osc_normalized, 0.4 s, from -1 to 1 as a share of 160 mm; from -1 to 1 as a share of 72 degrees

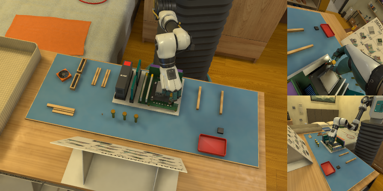R 555 -243 99, 0 0 -100, 99 16 0, 21, tips 14 29 125, 25 65 126, 6 64 125, -10 42 57, -22 42 51. Base. Camera 1210 -506 1113, -54 12 -83, 15 99 5

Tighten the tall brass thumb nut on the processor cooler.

[0.003, -0.003, -0.001, 0.003, -0.002, 0.611, 0.56, 0.006, 0.002, 0.000, -0.007, -0.001, 0.000, 0.000, 0.000, 0.000, 0.000, -0.002, 0.021, 0.007, -0.020, 0.022, 0.000, 0.000, 0.000]
